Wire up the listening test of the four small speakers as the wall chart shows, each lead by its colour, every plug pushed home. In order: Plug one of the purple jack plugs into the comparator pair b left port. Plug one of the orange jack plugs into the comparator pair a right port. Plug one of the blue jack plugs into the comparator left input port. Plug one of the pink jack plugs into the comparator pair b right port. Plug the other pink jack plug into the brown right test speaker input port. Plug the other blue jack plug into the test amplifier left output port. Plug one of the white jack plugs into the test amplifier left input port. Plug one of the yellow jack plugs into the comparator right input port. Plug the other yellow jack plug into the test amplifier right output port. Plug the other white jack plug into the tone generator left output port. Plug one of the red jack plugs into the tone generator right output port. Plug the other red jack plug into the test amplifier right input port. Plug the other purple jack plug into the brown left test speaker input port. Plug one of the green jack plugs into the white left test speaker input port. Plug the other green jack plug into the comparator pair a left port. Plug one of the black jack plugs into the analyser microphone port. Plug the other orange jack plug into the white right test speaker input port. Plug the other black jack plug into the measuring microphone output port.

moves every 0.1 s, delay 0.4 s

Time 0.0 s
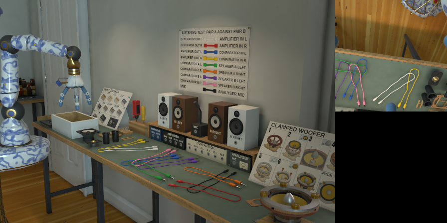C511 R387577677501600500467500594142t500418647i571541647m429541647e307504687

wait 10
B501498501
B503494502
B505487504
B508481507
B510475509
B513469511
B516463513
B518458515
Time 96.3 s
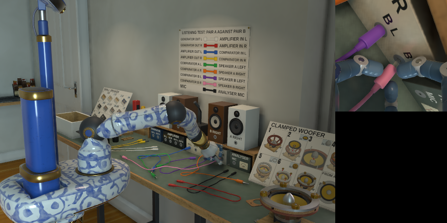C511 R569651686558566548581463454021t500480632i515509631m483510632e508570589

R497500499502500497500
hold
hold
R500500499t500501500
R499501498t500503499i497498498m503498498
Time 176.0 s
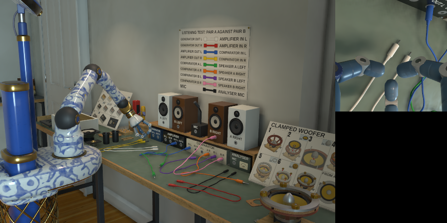C511 R470642763558581491527471408018t500482633i515509632m486509632e402541711

R500500500
hold
hold
R502501499500499501500
R504502499500496501500
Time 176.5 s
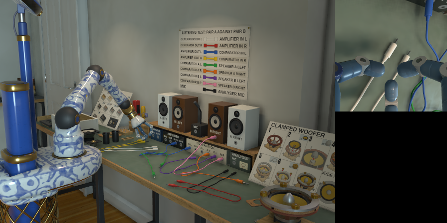C511 R471643761557581489524471407019t500482633i515509632m485509633e405542711

R508505497500492500500
R511507496500489500500
R515509496500486500500
R517511495500485500500
R515512495501487500500
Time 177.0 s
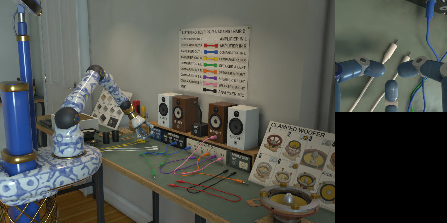C511 R472644761557582491527471408019t500482633i515509632m485509633e406542711

R511511497501491500500
R507509498500495500500
R504506499
R501503500500499500500
R500501500
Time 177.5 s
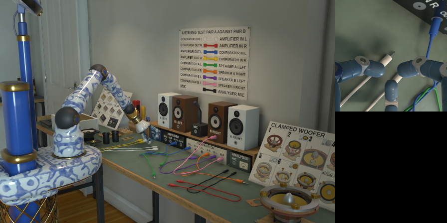C511 R480649759558581504547471417019t500482633i515509632m485509633e410541709

hold
hold
R500502500
R500504500501501500500
R500507500
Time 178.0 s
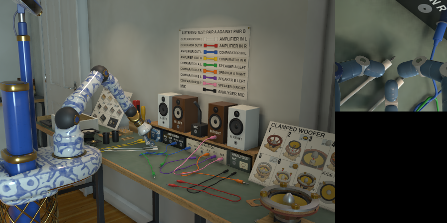C511 R482652759558581507552471420019t500482633i515509632m485509633e411543710

R500508500500501500500
R500508500500501500500
R500507500
R500505500
R500503500
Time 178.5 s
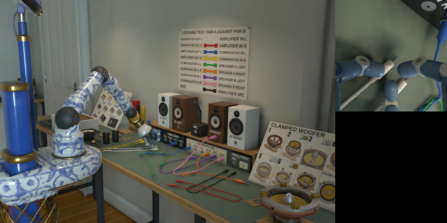C511 R482655759558581507551471419019t500482633i515509632m485509633e411544711

R500502500
Rm499500500
hold
hold
R500501500
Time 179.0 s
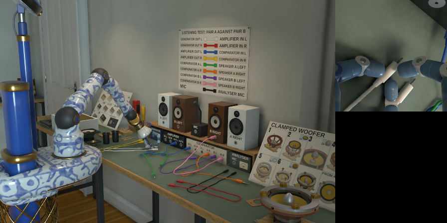C511 R482658759558581507550471418019t500482633i515509632m485509633e411546712

R500502500
hold
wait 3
R500501500t500503500i498499500m501499500
Rt500505500i496498500m504497500
hold
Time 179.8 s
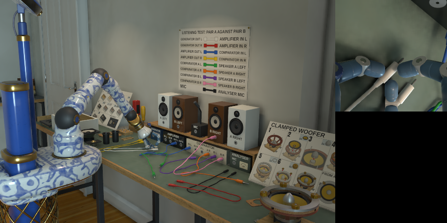C511 R482658759558582507550471418019t500482632i515509632m485509632e411547712

Rt500504500i496497500
Rt500499500i496497500m499500500
Ri496497500m499500500
Rt500500499i499500500m500499500
Rt500503499i498499498m504497498
Rt500505498i496498497m506496497
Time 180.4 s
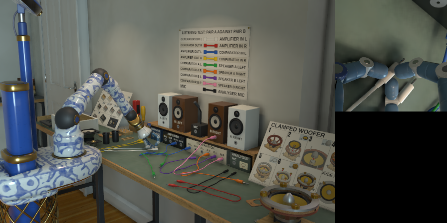C511 R482658759558582507550471418011t500487633i511506633m488508633e411547712

hold
hold
Ri499499500
hold
hold
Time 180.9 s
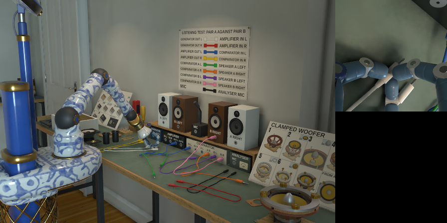C511 R482658759558581507550471418009t500487633i509505631m488508633e411547712

R500498500
R500494500
R501489501500498500500i501501501m504495496
R501486502500496499500t500503498m503495497
R501483504500494498500
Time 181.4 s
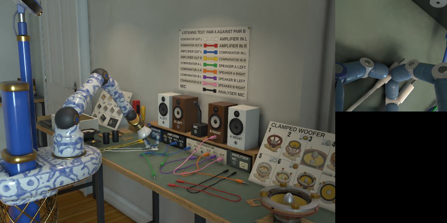C511 R482658759558581507550471418008t500487633i507504630m488508633e411547712

R502481506501491498500i501501501e493488494
R503481507501488497500m502496497
R503484509501486496500
R504492511501484496500
R505500511502483496500m503496497
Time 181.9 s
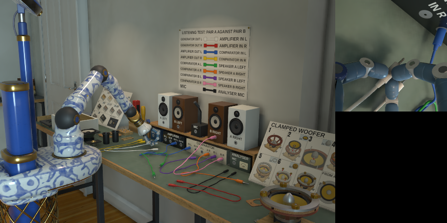C511 R482651761559580511556470422008t500487633i508505631m488508633e410543710

R506506511502483497500
R506510512502485497500t500503497m504496497
R508511512502488497500t500504497
R508510513502490497500i499500500m505495496
R509510510501493498500t500504497i499499500
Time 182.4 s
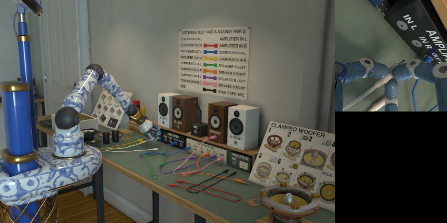C511 R484647767558576530573468440009t500487633i509505632m487508633e404541710

R508508508501495498500
R506504505m504496496
R505502504t500503498i501500500m504496497
hold
hold
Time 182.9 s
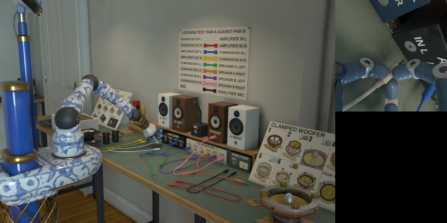C511 R488653773554573542582466455009t500487632i509505632m487507633e395556721

hold
hold
Rm503497497
R501500501500499500500
R502500503501497499500
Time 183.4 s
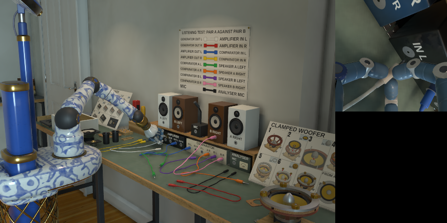C511 R490653775554572543583465455009t500487632i509505632m487507633e396559722

R503500504501496498500
R503499504500496498500
R502499503500497499500i499500500m504496497
R501500501
hold
hold
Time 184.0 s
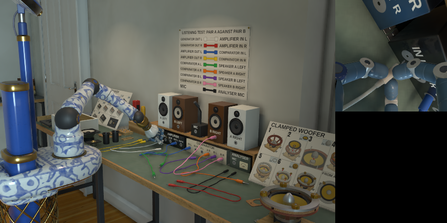C511 R491653776553571546584464459010t500487632i509505632m487508632e396561722

hold
R501499500500499500500
R502499501
R503500502
R503500503
R503499502
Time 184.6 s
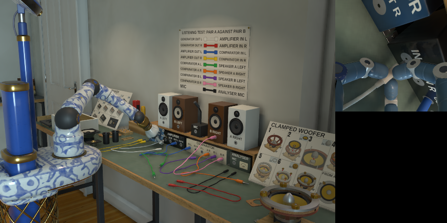C511 R491653777552571547584464461009t500487632i509505632m487507632e396562723

R503499501
R502500501
Rm505497497
R500500500t500504497i499500500m506497496
hold
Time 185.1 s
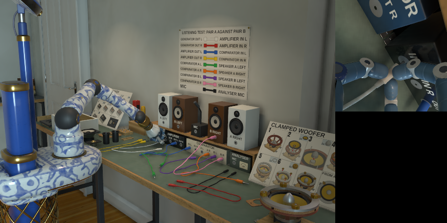C511 R492653778552571548585464461009t500487632i509505632m487507633e398562723

hold
hold
R500500500
hold
R500500500501500499500t500505496i497498499m508496495
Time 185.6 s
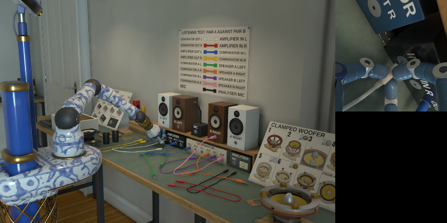C511 R493653778552571548585464461009t500487632i509506632m487507632e398562723

R500500500503502497500t500507495i495497497m510495493
R500499500505504495500m510494493
R500499500505504495500
R500499501504503496500t500508494i495497497m511492491
Rt500507495i497499499m510493493
R502499501i499500500
R503500502
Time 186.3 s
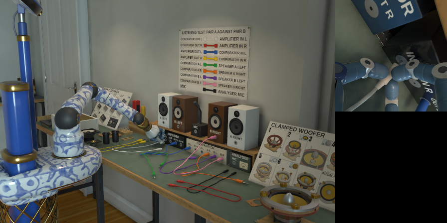C511 R493653778557566549582462457008t500487632i507504631m488508632e393566724

R504500503t500508494i498499500m511492491
R505500504t500509493m512491490
R505500504i497498499
Rt500510493i497498500
Ri498499500
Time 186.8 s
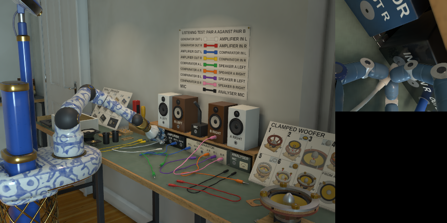C511 R493653778560563550580461454007t500488632i506504630m488508632e390570726

hold
hold
Ri499499502
hold
Rt500509494i500500502m511492491
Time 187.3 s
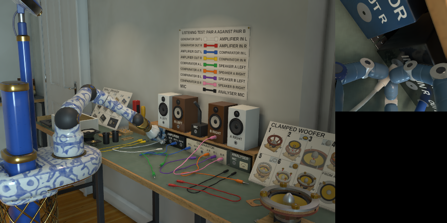C511 R494653779560563550580461454006t500488632i505504629m487507632e391570725

Rt500504498i500500501m505497497
R501501500t500499500i500501500m500501500
R500502499501500499500i501501500m499501500
R499502498503500497500t500498500i502501500m498501500
R497502496505500494500t500497500i503501500m497501500
R495502494507500492500t500497500i503501500m497501500
R496502494506501492500t500497500i502501500
R497501496505501494500t500499500m500499500
R498500498503500496500m501499500
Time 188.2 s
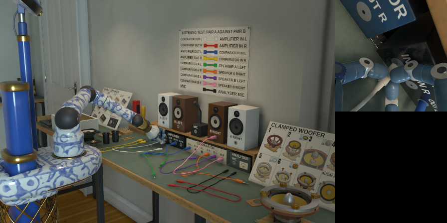C511 R494653779561561551579460453008t500486632i506504629m487508633e389573726

Ri503502501e489523499
Ri504503502
R500500500501500500500t500502500i502501503m501500500
Rt500505500i498499502m504498500
hold
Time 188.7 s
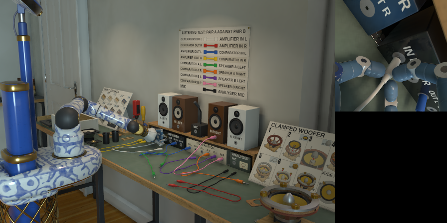C511 R492653776567549556574457449014t500483632i509505630m484509633e378588727

Rt500505500i496497500m504498500
Rt500498500i496497500m504498500
Rt500501499i498499498m502499498
Rt500503497i496497496m505497496
Rt500505498
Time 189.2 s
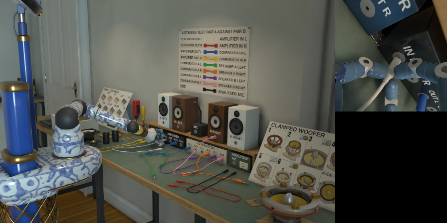C511 R492653776567548556574457449010t500487632i510506632m487507633e376591727

R501499501i497498498m504498498
R502499502t500505498m504497497
R504498503i496498498m505497497
R506499504t500506497m506496496
R508500505i495497498
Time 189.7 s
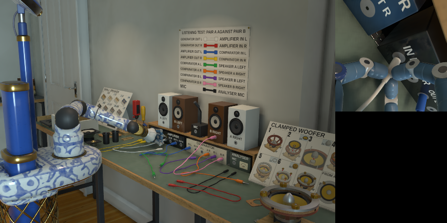C511 R492653776567548556574457449007t500487632i508505631m489506632e376591727

R508500506t500507496i495497497m508495495
R507500507
R505501504t500508495i495496497m510495494
hold
Rt500510494i494496497m511495493
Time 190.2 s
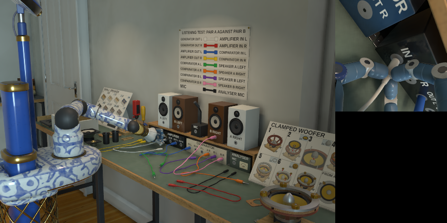C511 R493653777567548556574457449007t500487632i507504630m488506632e377591727

hold
Rt500511493i493495496m512494492
R504500502m513493491
R502500501t500510494m512494493
R501500500t500504497i497498498m505497497
Rt500499500i500500499m500500499
R501501500i501501500m499501500
R500500499t500501500i500500499m500501500
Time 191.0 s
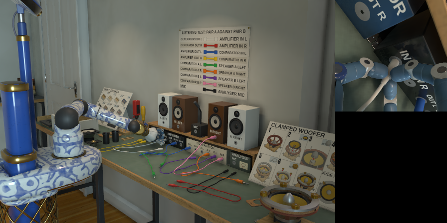C511 R493652778567548556574457449007t500487632i507504630m488505632e378591727

R498498498t500499500i501501500m499501500
R496496497t500497500i503502500m497501500
R494493495t500490500i510506501m492504500
R492490493t500486500i515509502m488508501
R491489492t500484502i518510504m485510504
R490489493t500486506i519511510m484511510
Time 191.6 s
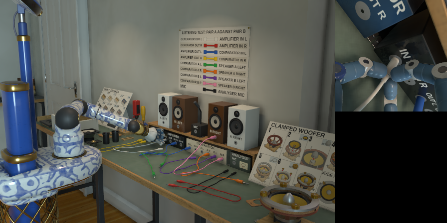C511 R493652777567548556574457449009t500485633i507504630m488506632e377591727

R492490494t500485512i517509513m487508512
R494492495i512507511m490506510
hold
R500499499
hold
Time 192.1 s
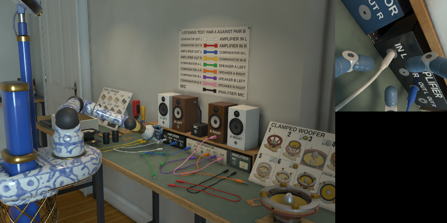C511 R488647773567548556574457449052t500466637i528516637m470517638e372586727

R500499500
R497497498
R494494495
R490490491
R486487489
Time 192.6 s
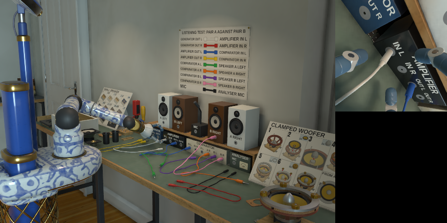C511 R487645772567548556574457449070t500457645i538522646m462522646e370585726

R485486487
R485486487
R488488490
R491491493
R495495496
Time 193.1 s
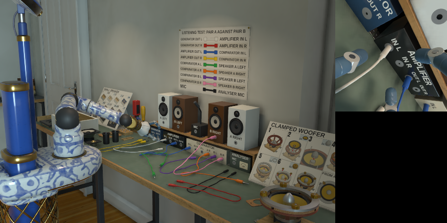C511 R482640768567548556574457449070t500457645i538522646m462522646e365581725

hold
hold
R498499502499501501500t500502498i498499498m502499498
R495499504498502502500t500506493i493496491m507496491
R491500508498503503500t500510489i490494487m511494487
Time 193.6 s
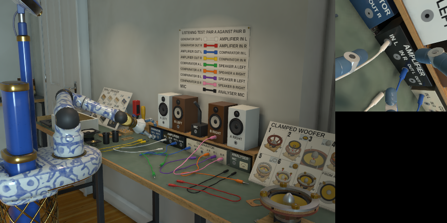C511 R477635764567548556574457449070t500457645i538522646m462522646e359576723

R487501511497505504500t500511489i490494489m510495489
R481502516495507506500t500509493i491495494m509495494
R475504521494508508500i491495498m509495498
R470505525494510510500t500503500i495497500m505497500
R467505528494511511500t500502500i496497500m504497500
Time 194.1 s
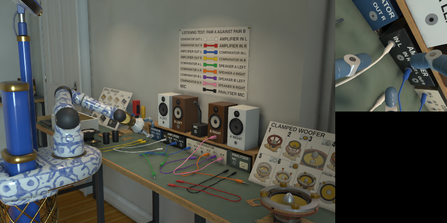C511 R474636766567552552574458447051t500465637i529517636m471517636e358572722

R468503530494511511500t500505500i496498500m504498500e555454487
R470502529494510511500t500507500
R475505524495509510500t500505500
R480507519496508509500t500504500m501499500e531504503
R486508514497505507500t500502498i495497497m505497497e524507504
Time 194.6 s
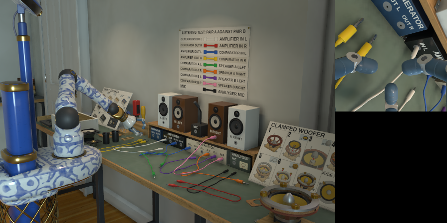C511 R459639779566567535570463438033t500473633i520511633m480512633e368548715

R492506510498504505500t500501500i500499500m500499500e517507504
R496506506499502504500t500502499i496498498m504498498e512506503
R500505503t500500501i502501501m498501501e508503501
Ri502501501m498501501e504501500
hold
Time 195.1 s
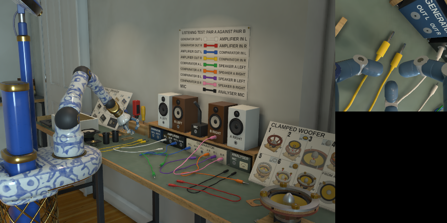C511 R448642790559578520565468431021t500480632i515509631m485509631e387544715

hold
R500500499
hold
R502501501500501500500
R506503502
R510506502
R513509503
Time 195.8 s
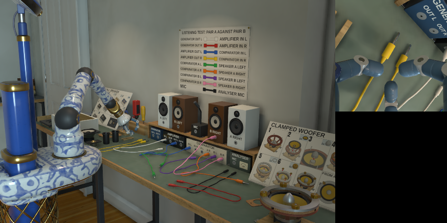C511 R447643791557580519565470430023t500481632i517510632m483510632e391546716

R515511504500501500500
R516511504
R512511503
R508510502
R504507502
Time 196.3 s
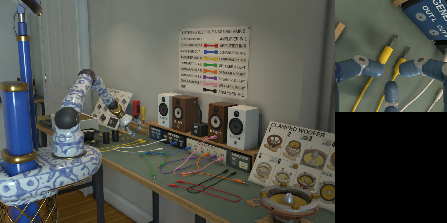C511 R451646792557580518564470430023t500481632i517510632m483510632e393549717

R502504501
hold
hold
hold
R500502500
